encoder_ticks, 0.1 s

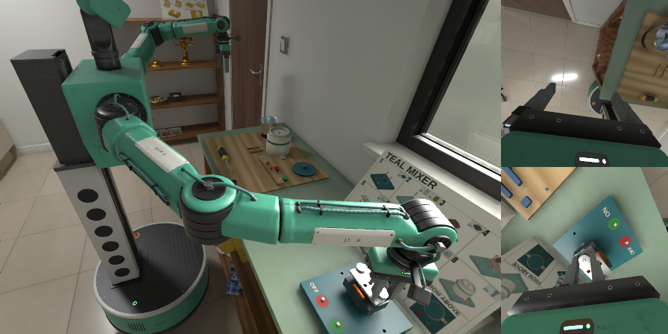R joints 85 69 -84 47 88 -90 97, 572 -772 119, -1 0 -100, -88 47 0, 21. L joints 134 64 -121 94 108 -98 26, 553 458 313, 0 0 -100, 0 -100 0, 110. Torso joints 602. Base. Camera 183 -943 647, 30 77 -57, 94 -35 3
3019,2831,1089,2587,3044,1026,3149,21,3569,2781,674,3122,3280,933,2348,110,602,0,0,2048

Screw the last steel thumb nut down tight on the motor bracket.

3016,2832,1093,2589,3040,1025,3236,15,3569,2781,674,3123,3280,932,2348,110,602,0,0,2048
